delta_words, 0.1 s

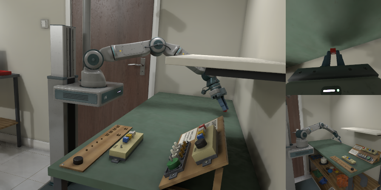R 498 315 1264, 41 82 -40, 70 0 71, 17. Base. Camera 1164, 1 20 98, 100 -6 0

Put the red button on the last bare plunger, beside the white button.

R left 9 up 23 near 8 cw 1 close 9 B500500500
